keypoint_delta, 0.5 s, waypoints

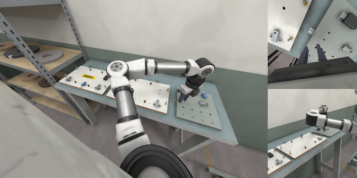R 295 439 338, 0 100 -1, 91 1 40, 29. Base. Head 28 46. Camera 493, 0 72 70, 100 0 0

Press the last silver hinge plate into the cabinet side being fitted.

R624501504520500479482500522 B500500500
